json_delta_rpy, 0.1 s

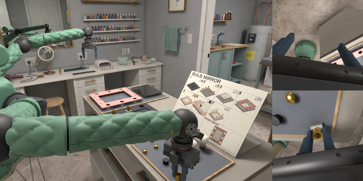R -17 -987 40, 0 0 -100, -40 -92 0, 24. L 884 -82 249, 0 0 -100, 0 -100 0, 110. Base. Camera -561 -1033 552, 88 32 -35, 34 -94 -2

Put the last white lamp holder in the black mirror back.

{"right": {"position": {"x": 7.6, "y": 5.1, "z": 14.3}, "grip": 0.13}}
